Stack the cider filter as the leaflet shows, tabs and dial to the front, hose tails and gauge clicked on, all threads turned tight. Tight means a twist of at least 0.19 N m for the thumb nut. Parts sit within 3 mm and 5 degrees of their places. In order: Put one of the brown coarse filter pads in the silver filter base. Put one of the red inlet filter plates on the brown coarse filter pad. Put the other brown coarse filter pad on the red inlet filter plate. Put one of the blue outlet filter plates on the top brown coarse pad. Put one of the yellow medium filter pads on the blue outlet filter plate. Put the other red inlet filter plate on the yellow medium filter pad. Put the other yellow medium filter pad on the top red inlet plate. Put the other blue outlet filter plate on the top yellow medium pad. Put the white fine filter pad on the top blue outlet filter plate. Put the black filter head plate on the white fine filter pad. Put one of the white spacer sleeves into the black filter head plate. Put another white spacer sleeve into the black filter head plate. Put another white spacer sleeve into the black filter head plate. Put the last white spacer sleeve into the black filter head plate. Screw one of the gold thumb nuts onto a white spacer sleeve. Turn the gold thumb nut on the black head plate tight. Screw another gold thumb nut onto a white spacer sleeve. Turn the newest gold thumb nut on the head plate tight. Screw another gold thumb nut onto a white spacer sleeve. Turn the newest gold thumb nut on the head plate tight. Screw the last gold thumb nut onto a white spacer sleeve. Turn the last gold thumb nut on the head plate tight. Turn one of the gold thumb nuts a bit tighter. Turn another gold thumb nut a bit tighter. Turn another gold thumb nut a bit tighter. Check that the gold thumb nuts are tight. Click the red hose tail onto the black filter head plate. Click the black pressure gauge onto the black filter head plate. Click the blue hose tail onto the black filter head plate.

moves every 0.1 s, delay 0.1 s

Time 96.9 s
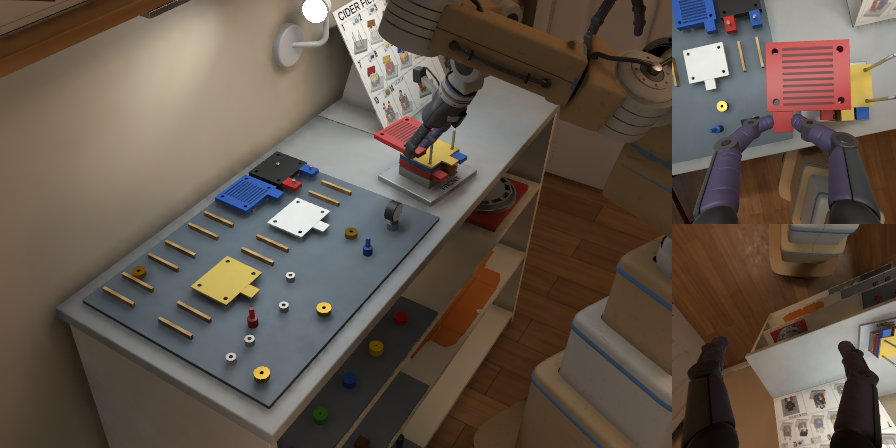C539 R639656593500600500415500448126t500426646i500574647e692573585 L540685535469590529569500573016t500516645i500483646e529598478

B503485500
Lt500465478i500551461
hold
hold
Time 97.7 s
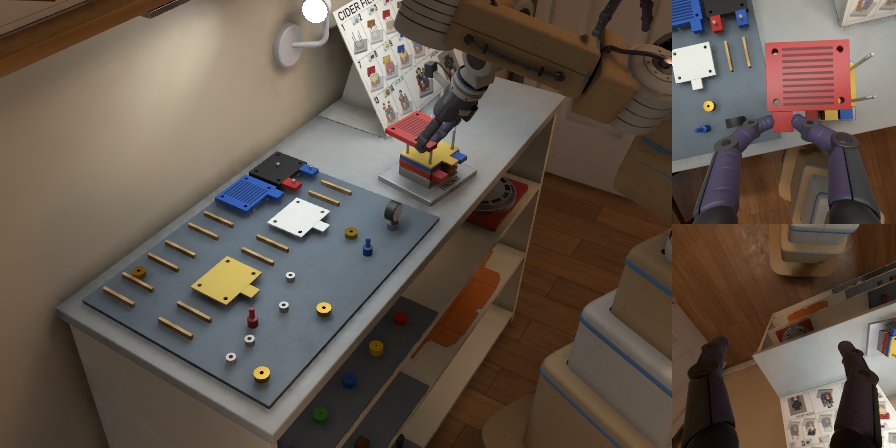C539 R643656597500600500415500448126t500426646i500574647e697573590 L544685539469590529569500573016t500516645i500483646e535598484

L504498502
L507499506
L512500513
L516500518499499500500e513493529
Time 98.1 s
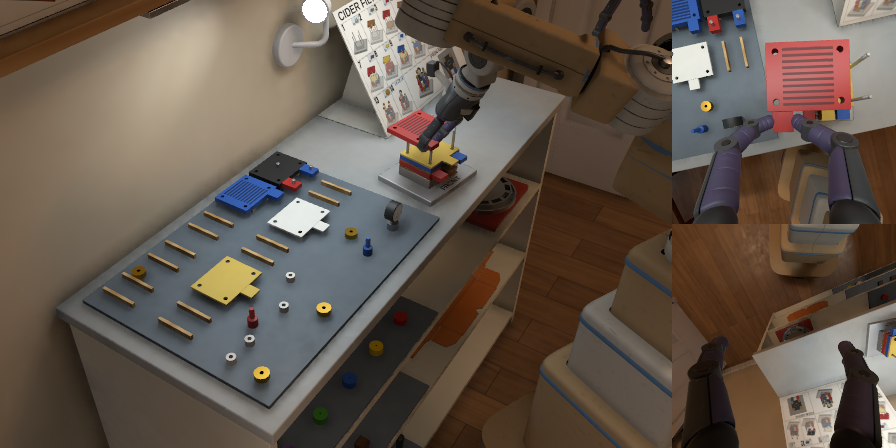C539 R643656596500600500415500448126t500426646i500574647e697573590 L546685541469590529569500573016t500516645i500483646e535598486

L517500519e518487531
L517499518e517493528
L512500513500500500500e510499518
L508502507e506503512
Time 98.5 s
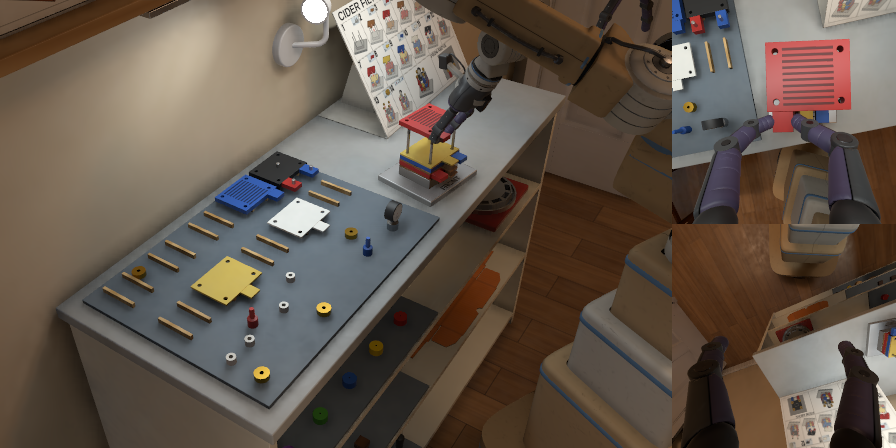C539 R643656597500600500415500448126t500426646i500574647e697573590 L552686549469591528568501573016t500516645i500483646e542594498

L504504503
L502504500
L501502499
hold
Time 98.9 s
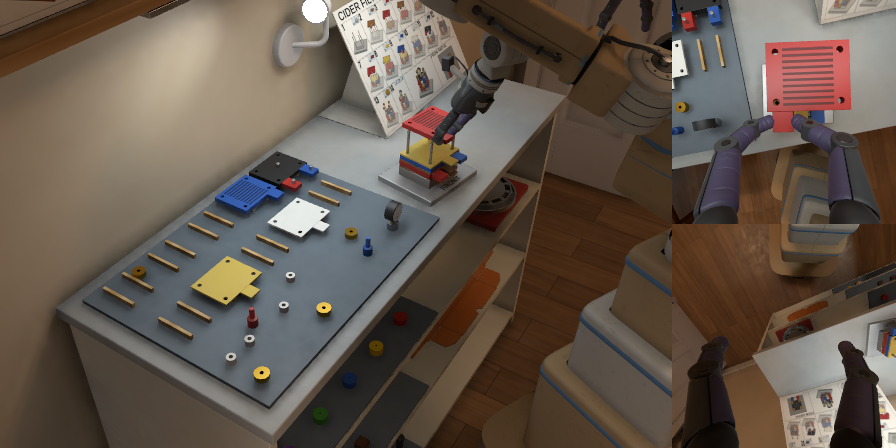C539 R643656597500600500415500448126t500426646i500574647e697573590 L553688550469591528568501573016t500516645i500483646e543596501

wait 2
L501499499
L501502499
L501506499
L501510500
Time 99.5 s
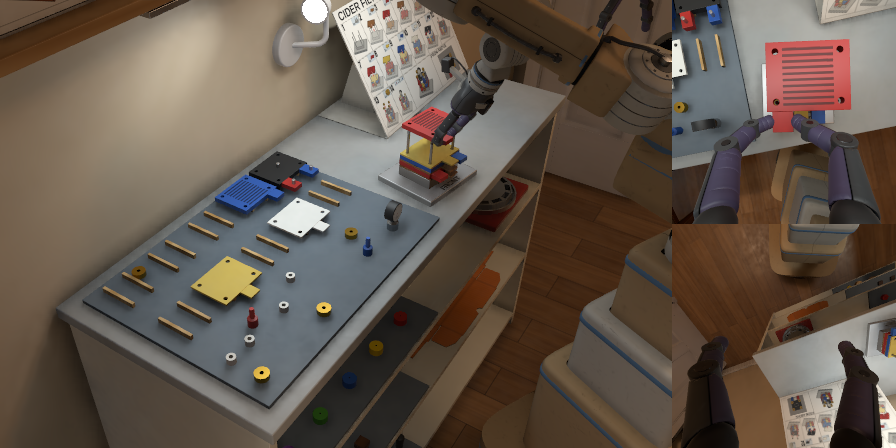C539 R643656597500600500415500448126t500426646i500574647e697573590 L553689550469591528568501573016t500516645i500483646e543596501

L502516499
L501520499
L501523499
L501518499
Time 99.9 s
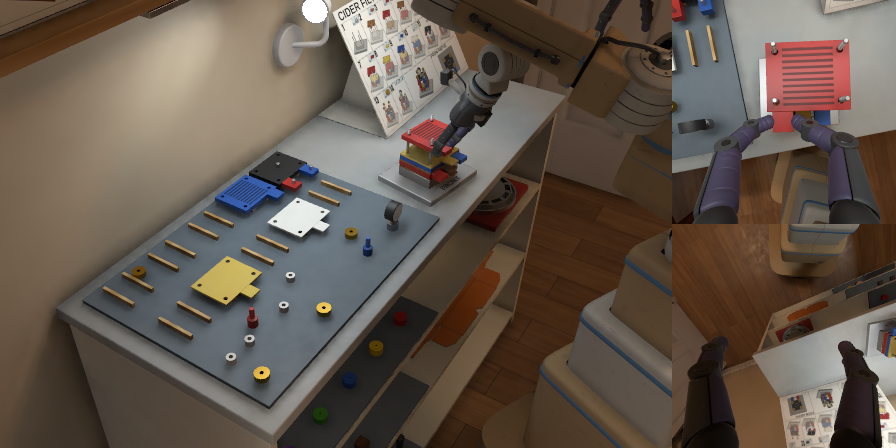C539 R643656597500600500415500448126t500426646i500574647e697573590 L553696550469591528568501573016t500516645i500483646e542601503

L501511499t500473485i500542473
L501504499t500490496i500516494
L502500499t500501500i500499500
L502499499500499500500t500503500i500497500
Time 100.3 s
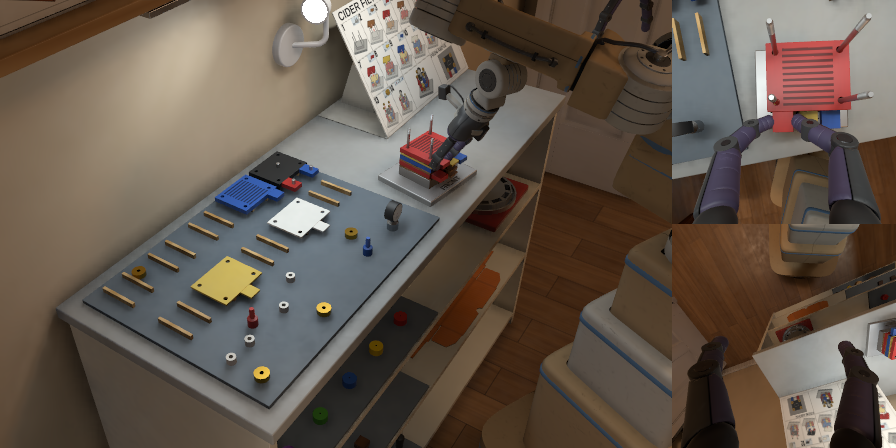C539 R643656597500600500415500448126t500426646i500574647e697573590 L553702550469591527568501573017t500516645i500482646e542606505

Lt500505500i500496500
Lt500509501i500495500
Lt500511501i500495500
L502498500t500512502i500497500
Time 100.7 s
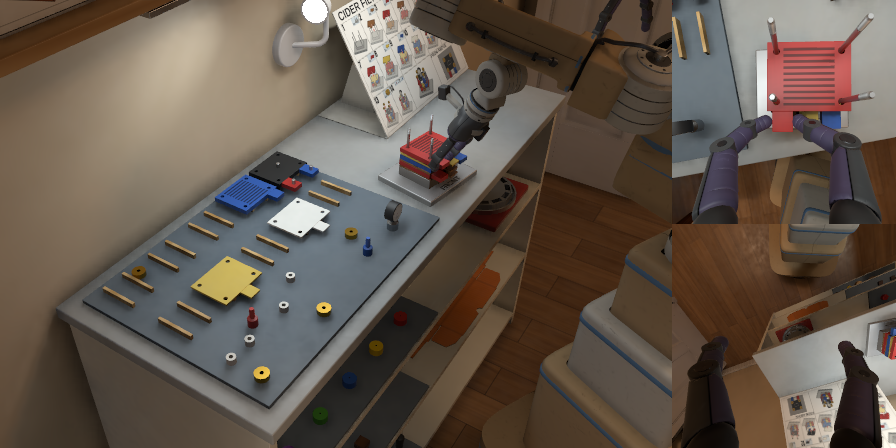C539 R643656597500600500415500448126t500426646i500574647e697573590 L553703550469591527567501574023t500518644i500477647e542606505

Lt500513502i500499500
Lt500512503
Lt500508502
hold
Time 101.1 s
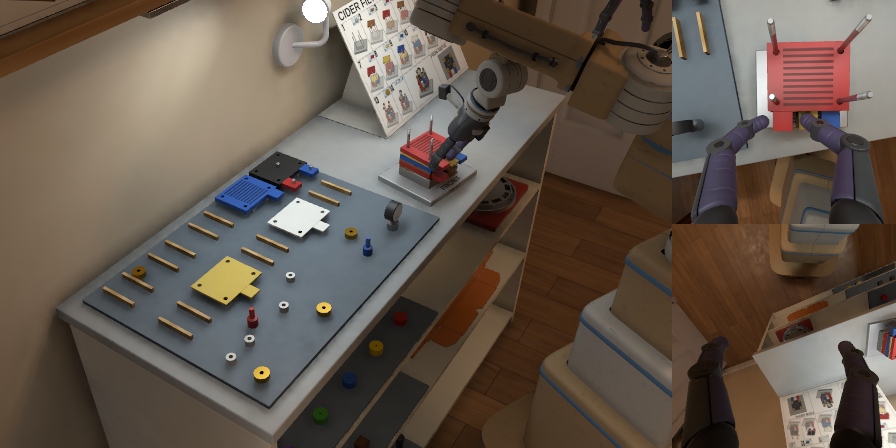C539 R643656597500600500415500448126t500426646i500574647e697573590 L553702550469591527567501574037t500528646i500475647e542606505

Lt500504501
Lt500503501
Lt500502501
L502499499t500501501
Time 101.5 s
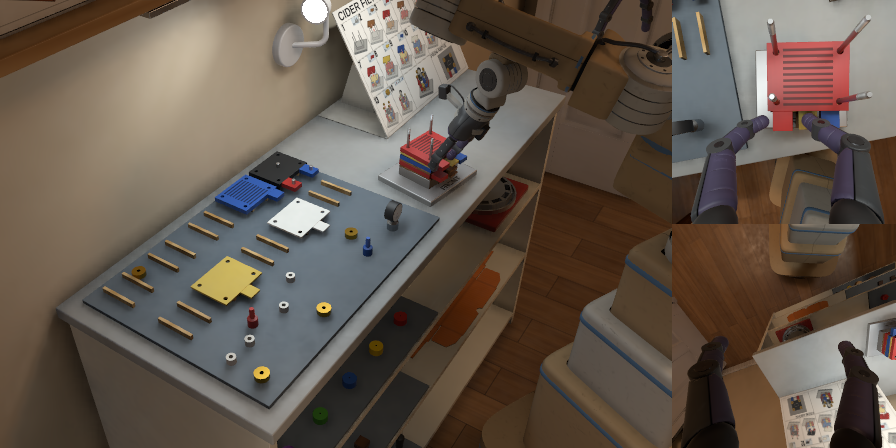C539 R643656596500600500415500448126t500426646i500574647e697573590 L553702550469591527567501574038t500529646i500475647e542606505

L505493496t500501501
L507486491t500500501
L501478480500499501500t500497500
L492475469500496501500t500496499
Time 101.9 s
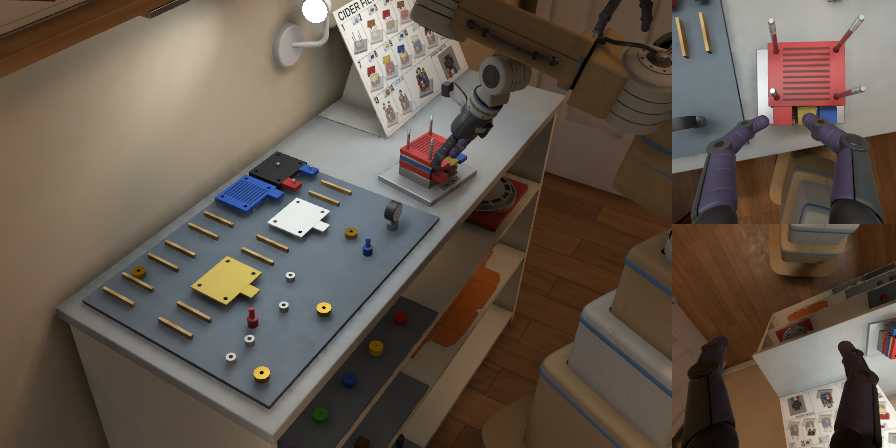C539 R643656597500600500415500448126t500426646i500574647e697573590 L555699549469591527567501574038t500530647i500475647e542604504

L477482466499494499500e484487462
L463493470498493498500
L456507482497492496500
L457516495497493496500
